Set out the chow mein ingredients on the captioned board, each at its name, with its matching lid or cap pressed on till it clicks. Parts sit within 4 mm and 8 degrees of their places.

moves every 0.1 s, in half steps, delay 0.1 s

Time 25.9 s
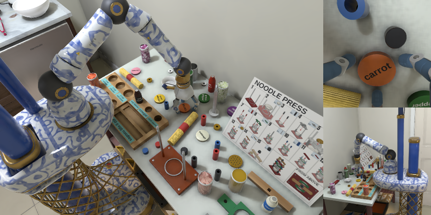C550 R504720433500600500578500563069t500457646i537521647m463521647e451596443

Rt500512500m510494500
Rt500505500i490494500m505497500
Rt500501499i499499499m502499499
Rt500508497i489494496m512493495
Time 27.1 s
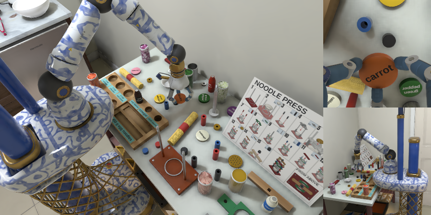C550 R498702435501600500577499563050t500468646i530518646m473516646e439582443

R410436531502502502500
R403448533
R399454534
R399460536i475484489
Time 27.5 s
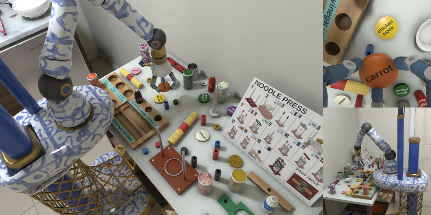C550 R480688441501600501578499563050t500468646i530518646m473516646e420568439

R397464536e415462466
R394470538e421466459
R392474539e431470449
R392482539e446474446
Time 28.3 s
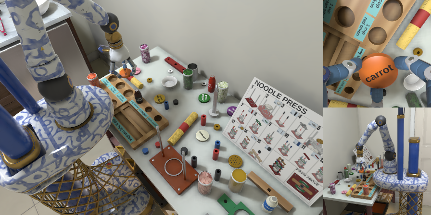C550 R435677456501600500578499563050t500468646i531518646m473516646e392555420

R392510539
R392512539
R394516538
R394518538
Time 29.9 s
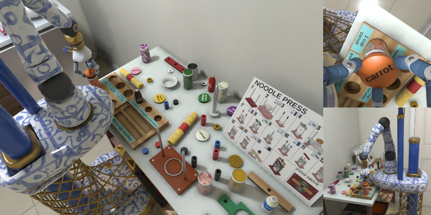C550 R389687472500600500578500563050t500468646i531517646m474516646e376558425

R500516500e487508516
R500518500
R502518500
R500518500
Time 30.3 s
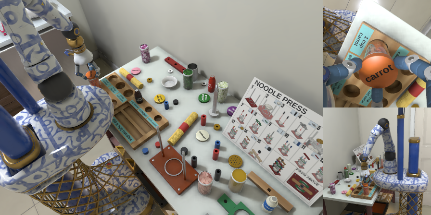C550 R389690471500600500578500563050t500468646i531517646m473515646e374559429

R500516500
R500516500
R500516500
Rt500521492i474486489m525486488
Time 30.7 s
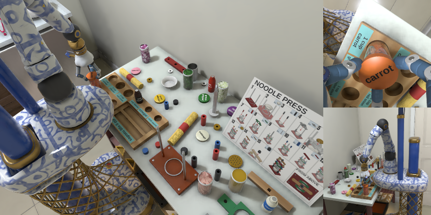C550 R389692471499600500578500563049t500468646i531517646m473515645e374560431

hold
hold
R500506500t500511497i486492496m513492496
R500500500t500499500i500499500m500499500
R500498500i501500500m499500500
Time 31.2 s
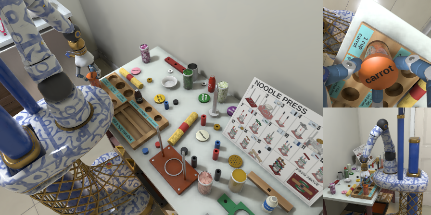C550 R389692471499600500578500563050t500468646i531518646m473516645e374560431

R502496500t500499500i501500500m499500500
R507480506t500499500i501501500m499500500
R516464513t500498500i502501500m499501500
R536456534t500494500i504503500m494504500
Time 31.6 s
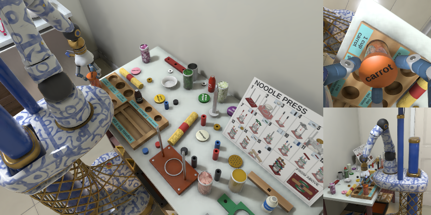C550 R390691472500600500578500563055t500465646i533518646m471517646e374560430

R559462553i502502500
R576476569m495503501
R581490572500500498500t500498501i500500501
R583498574e510536571
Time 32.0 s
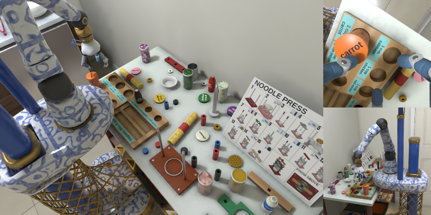C550 R401683482499600500578501563064t500460646i535521646m466520646e378560432

R585502575
R582502576
R581502574500500498500
R583502574
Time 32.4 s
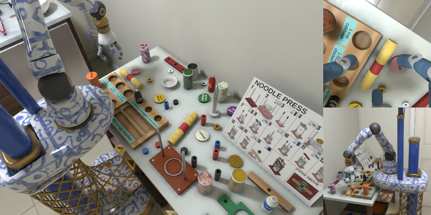C550 R418683498499600500578501563066t500459647i536520647m465520647e381568447

R582502576
R582502576e543556558
R581502574502498498500e546560556
R577504573
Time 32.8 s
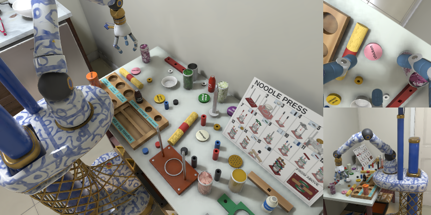C550 R435684514499600499578501563066t500459647i536520647m465520647e390579461

R574508568
R558514555
R539514539
R518510520
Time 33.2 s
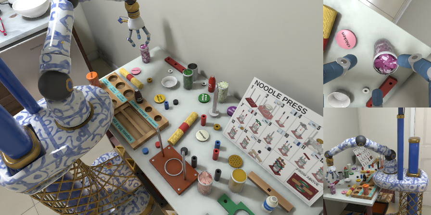C550 R450686528499600499577501563066t500459647i536520647m465520647e402593470

hold
hold
hold
hold
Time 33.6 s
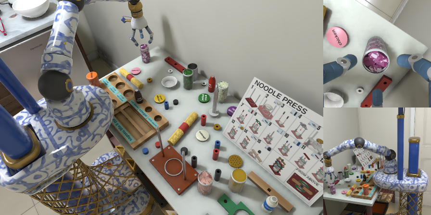C550 R453687530500600500577500563066t500459647i536520647m465520647e404596471

R502514498
R503532496
R503548496
R500554498
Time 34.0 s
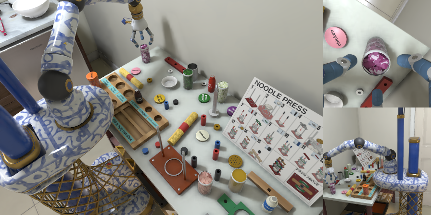C550 R453690530500600500577500563066t500459647i536520647m465520647e405597472

R500546498
R500532498t500503500i497499500m503498500
R500514500t500509500i492496500m507495500
R500506500t500513500i489494500m511494500
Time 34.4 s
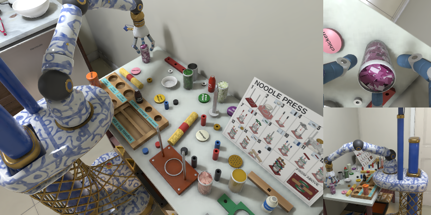C550 R453700530500600500577500563065t500459647i535520647m465520647e406601474

Rt500512500i489494500m510494500
Rt500503499i496497499m504498499
Rt500506497i490494496m509494496
Rt500512494i484490492m516490492
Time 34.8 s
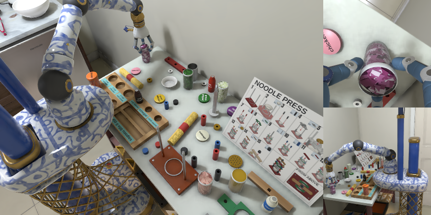C550 R453700530500600500577500563048t500469648i528517648m472516648e406601474

R498496498i483490492m517490492
R496482489t500513495i484491493m516491493
R493464474e480466486
R485454446
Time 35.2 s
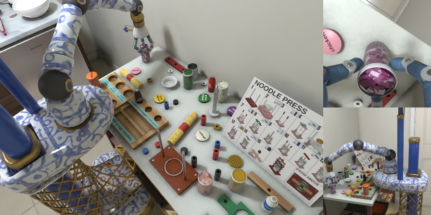C550 R453700529500600500577500563046t500469646i527515646m473515646e405600473

R478454420
R473460403
R470468396
R469472392
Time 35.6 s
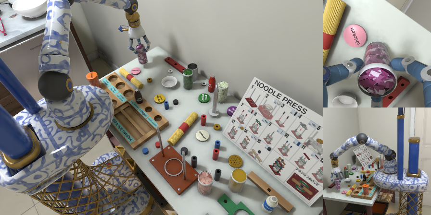C550 R449691514500600501577499564046t500469646i527515646m473515646e399585465

R469476390
R469480390498502502500
R469482392e481446433
R469484392498500502500
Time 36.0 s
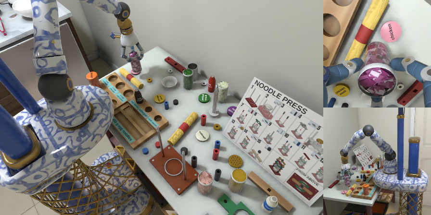C550 R443686492500600501577499563046t500469646i527515646m473515646e395570451

R467488391
R470498396
R471508404
R480520430
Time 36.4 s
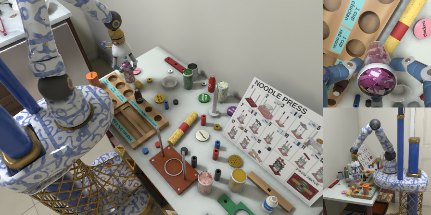C550 R436683469500600501577499563046t500469646i527515646m473515646e393560435

R488528457
R496520481
hold
hold
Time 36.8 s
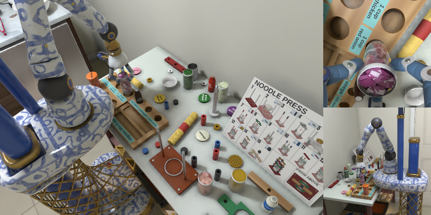C550 R433688459500600501577499564046t500469646i527515646m473515646e394558431

hold
R500506498
R501514496
R500520498
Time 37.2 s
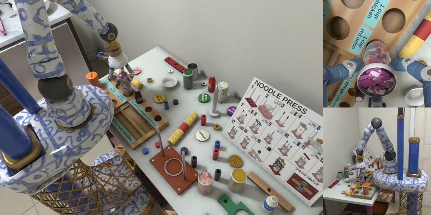C550 R433689458500600500577500563046t500469646i527515646m473515646e395559432

R500522500
R502526500
R502526498
R500522500
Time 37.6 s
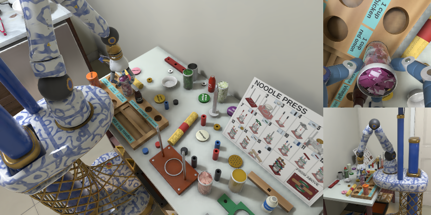C550 R433694458500600500577500563046t500469646i527515646m473515646e397561436

R498518500
hold
R500502498
hold
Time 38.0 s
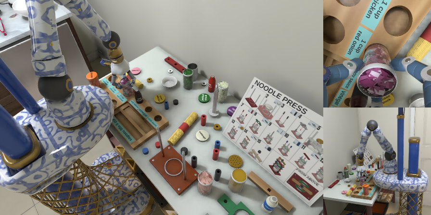C550 R433697458500600500577500563046t500469646i527515646m473515646e399563439

hold
Rt500509497i488493495m512493495
R500498500t500503499i496497499m504498499
Rt500499500i501500500m499500500
R502494500t500499500i501501500m499501500
R502478500t500499500i501501500m499501500
R504458501t500498500i501501500m498501500
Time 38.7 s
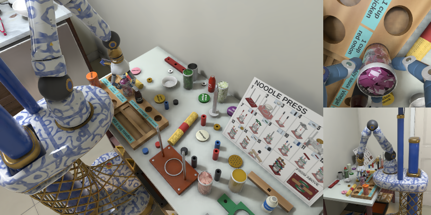C550 R433697458500600500577500563049t500467646i528516646m472516646e399563439

R514438501498500498500t500495500i504502500m496502500e470478459
R531430500t500495500m496502500e476480456
R555434501499500496500t500497500i503502500m497502500
R576448499497500495500
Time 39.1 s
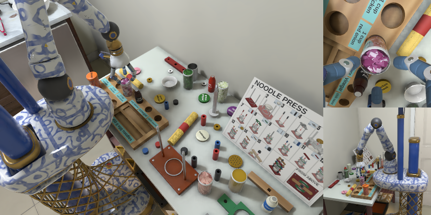C550 R437685458501600500577499563057t500463646i531518646m469518646e394558431

R594466501497500495500i501501500
R604484503497500495500t500502500i498499500m502499500
R606498501497500493500t500504500i496498500m504498500
R606504501497500493500
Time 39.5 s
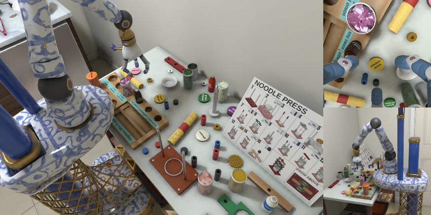C550 R455678459504600499577498563059t500462646i533519647m467518646e399560433

R606506501497500493500t500504500i496498500m504498500
R608508502498500491500t500501500m502499500
R608508502t500506499i492495498m508496498e557542540
R608508502499500494500t500500501i499499500m501500500
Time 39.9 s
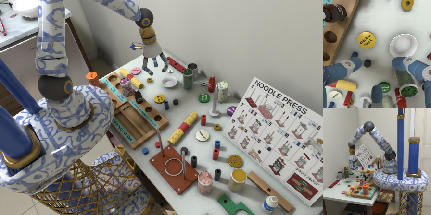C550 R478679459507600496577497563050t500467646i528516646m472516646e410567443

R605508503500500492500t500506499i493496498m507496498
R607508504498500491500t500499501i503502501m497501501
R605508503498500491500
R607508504
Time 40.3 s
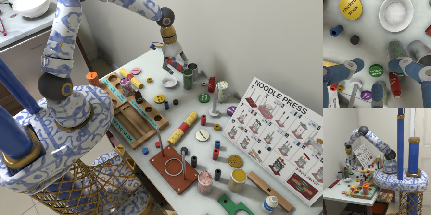C550 R500681459511599495577495563040t500470646i523513645m477514645e424577449

R608508502499498494500t500499500
R605510503500498492500
R601512504500500492500
R597514504500500492500
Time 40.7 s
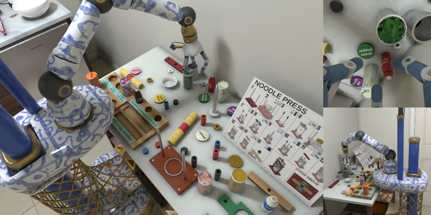C550 R523683460514599494577493564047t500468647i527516646m473515646e439590450

R577516503499500494500
R552516505
R526510503501500496500
hold
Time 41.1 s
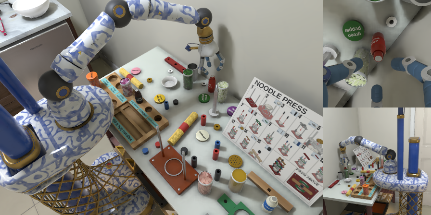C550 R539687460517598493577491563047t500468647i527516647m473515646e452603448

hold
hold
R502514498e500512508
R502532498e502520509
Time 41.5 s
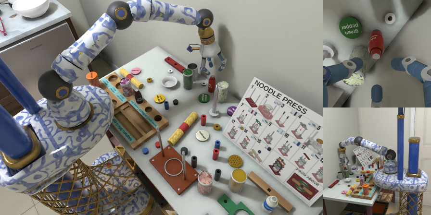C550 R540687461518598493577490563047t500468647i527516647m473515646e452604448

R500550498
R500560498
R500564500
R500562500
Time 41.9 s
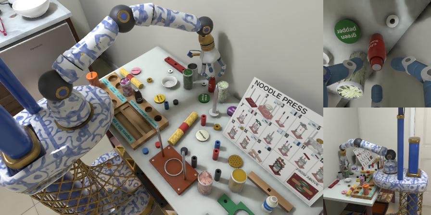C550 R540697460518598493577490563047t500468647i527516647m473515646e453609449

R500548500
R500530500t500503500i498499500m502499500
R500514500t500508500i493496500m507496500
R500506500t500512500i490494500m510495500
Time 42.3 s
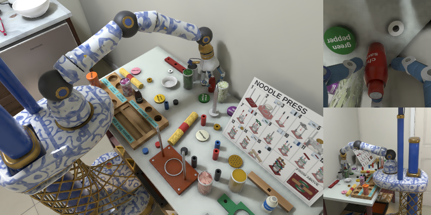C550 R540707460518598493577490563046t500469647i527516647m473515646e455614450

Rt500512500i490494500m510495500
Rt500501499i499499499m501500499
Rt500504497i493495495m506496496
Rt500509494i486491491m512492492
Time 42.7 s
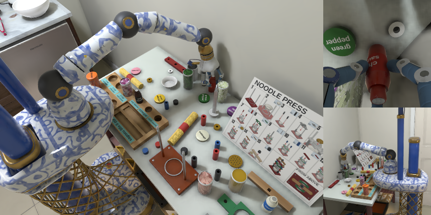C550 R540708460518598493577490563031t500477648i521513648m480512647e455614450

R500496500t500508496i489494494m509494495
R498476498i491495496m508496497
R493454494
R478434485
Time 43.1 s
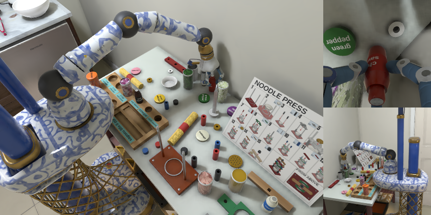C550 R540706460518598493577490563030t500477646i520512645m480510645e455613449

R464426474i490494496m509496496
R441436459t500509496i488493494m511494495
R421458447t500510495i487492493m513493494e439412500
R408482440t500511496i486491493
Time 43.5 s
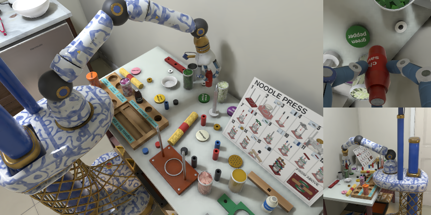C550 R533693455519598494576489564030t500477645i520512646m480511645e447598449

R405498438t500511496m513493494
R403504435
R403506435
R401506435
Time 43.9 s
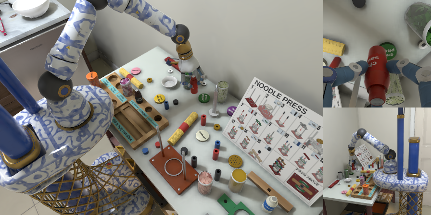C550 R514691442520598494576489564029t500477646i520511645m481511645e435581446

R401508435
R401508435500502502500e461456463
R403508435
R406508440
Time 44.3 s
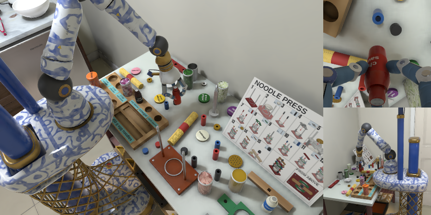C550 R493692428520598494576489564029t500477646i520511645m481511645e426570437

R410512441
R428516453
R453516468
R477512485
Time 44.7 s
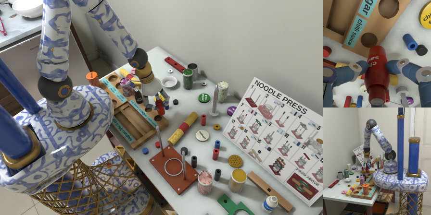C550 R475694417520598494576489564029t500477646i520511645m481511645e421563427

R491504494
R500500498500500502500
hold
hold
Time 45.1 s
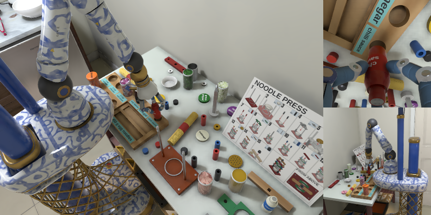C550 R472695415519598493576490564029t500477646i520511645m481511645e422562425

R502508500501500504500
R504516501502500509500
R504520501
R502522500
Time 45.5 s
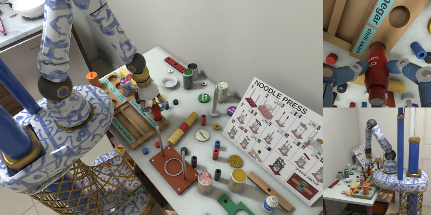C550 R472697415516599494577492564029t500477646i520511645m481511645e425563425

R498526498
R500528498
R500524500
R500518500
